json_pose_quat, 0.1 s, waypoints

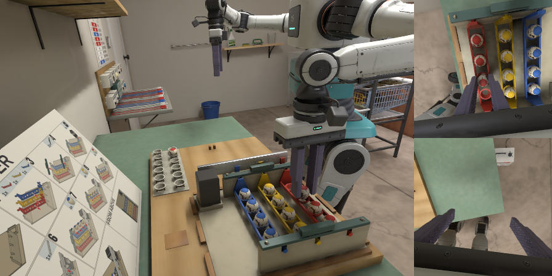R 430 -95 247, 0 0 -100, 0 -100 0, 128. L 196 520 70, 0 0 -100, 94 35 0, 25. Base. Camera 323 987 396, 15 -91 -39, -99 -13 -7
{"right": {"position": [0.430, -0.095, 0.247], "rotation": [0.000, -1.000, 0.000, 0.000], "gripper": 0.128}, "left": {"position": [0.196, 0.520, 0.070], "rotation": [0.001, -0.571, -0.821, 0.001], "gripper": 0.025}, "base": [0.000, 0.000, 0.000]}

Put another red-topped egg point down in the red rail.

{"right": {"position": [0.429, -0.096, 0.247]}, "left": {"position": [0.196, 0.520, 0.061], "rotation": [-0.002, -0.572, -0.820, 0.000], "gripper": 0.023}}
